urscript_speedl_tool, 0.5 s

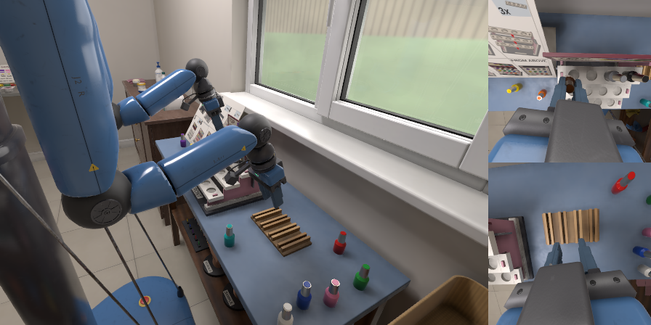R 92 401 562, 28 94 19, 56 0 -83, 34. L -82 329 905, 32 94 11, 32 0 -95, 17. Base. Camera 535, 2 46 89, 100 -3 0

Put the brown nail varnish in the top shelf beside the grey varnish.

speedl(in_tool([0.000, 0.000, 0.000, 0.00, 0.00, 0.00]), a=5) # right
rq_move(162) # right
speedl(in_tool([0.024, 0.122, 0.038, 0.04, -0.01, -0.08]), a=5) # left
rq_move(255) # left
set_base([0.000, 0.000, 0.000])
